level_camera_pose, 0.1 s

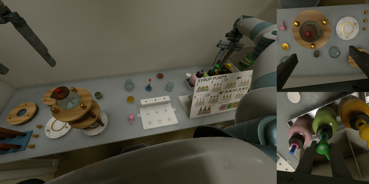R 582 482 572, -13 94 -32, 93 0 -36, 32. L -354 207 247, 0 100 0, -97 0 -26, 128. Base. Head -15 55. Camera 1488, 0 82 57, 100 0 0
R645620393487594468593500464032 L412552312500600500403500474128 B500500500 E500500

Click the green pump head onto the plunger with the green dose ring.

R646624393488594468593500464023
